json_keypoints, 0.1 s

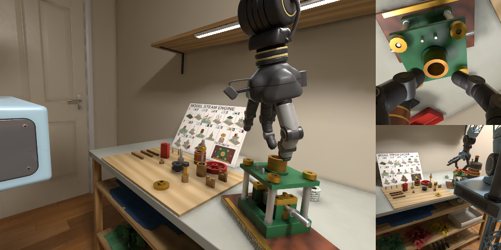R 569 -230 1001, 24 -10 -96, 74 67 12, 37, tips 0 -31 176, 30 125 157, 0 29 178, -30 124 157. Camera 132 -349 1096, 73 66 -15, 68 -74 5
{"arm": {"points": [539.4, -217.9, 1117.0, 547.5, -249.0, 997.8, 589.6, -210.8, 1004.5], "thumb": [0.0, -31.5, 175.5], "index": [30.3, 124.5, 157.0], "middle": [0.0, 29.1, 177.7], "ring": [-30.3, 124.4, 156.9]}}

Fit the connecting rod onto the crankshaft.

{"arm": {"points": [550.4, -199.6, 1136.8, 564.9, -218.6, 1018.3, 586.8, -199.6, 1021.6], "thumb": [0.0, -16.5, 170.6], "index": [30.3, 119.5, 161.0], "middle": [0.0, 5.1, 169.7], "ring": [-30.3, 119.4, 160.9]}}
